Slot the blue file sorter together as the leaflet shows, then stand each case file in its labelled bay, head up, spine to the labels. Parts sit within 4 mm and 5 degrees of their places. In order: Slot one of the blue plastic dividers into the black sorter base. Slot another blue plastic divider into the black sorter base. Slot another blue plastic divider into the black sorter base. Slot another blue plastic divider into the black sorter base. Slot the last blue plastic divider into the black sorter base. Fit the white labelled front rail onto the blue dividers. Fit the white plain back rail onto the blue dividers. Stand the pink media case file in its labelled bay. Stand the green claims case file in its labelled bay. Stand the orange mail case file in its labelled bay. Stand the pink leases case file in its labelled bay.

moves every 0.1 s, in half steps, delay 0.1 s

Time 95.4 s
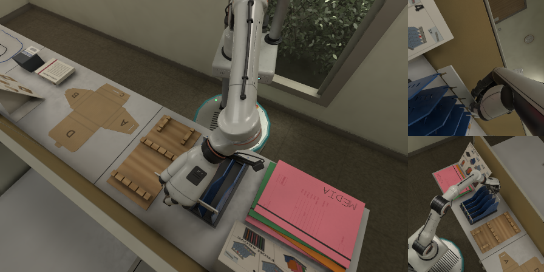C559 R475651293456587523449497414000t521556676i534576678m508576678r486561579l469560572e527556405

R500522503500500500500
R499520502
R499516502
hold
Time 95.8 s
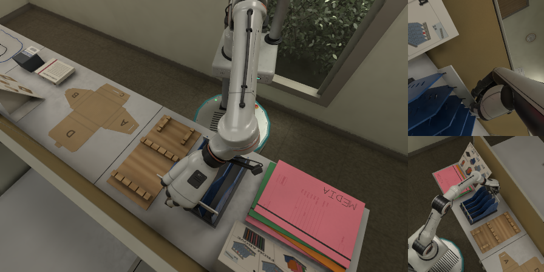C559 R475655293456587523449497414000t521556676i534576678m508576678r486561579l469560572e527557404

R500500503
hold
hold
R499504502
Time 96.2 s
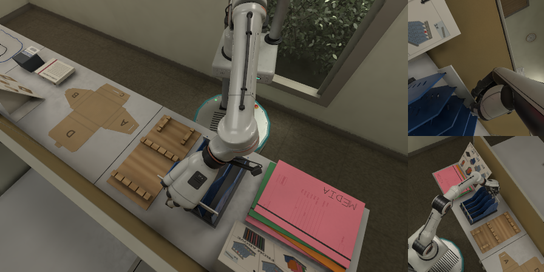C559 R475657293456587523449497414000t521556676i534576678m508576678r486561579l469560572e527557404

R499510502
R499516502
R500518503
R500520503
